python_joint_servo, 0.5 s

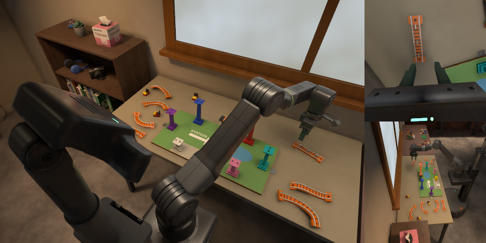R joints 22 62 41 -1 77 84, 684 -323 908, -1 -1 -100, -96 26 0, 42. Torso joints 437. Base. Camera -217 -216 1706, 61 38 -70, 51 -86 -2
arm.servo_j([0.381, 1.087, 0.710, -0.013, 1.345, 1.459])
arm.gripper.move(0.042)
torso.move(0.437)
base.move(0.000, 0.000, 0.000)

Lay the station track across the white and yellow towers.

arm.servo_j([0.445, 1.221, 0.567, 0.000, 1.352, 1.419])
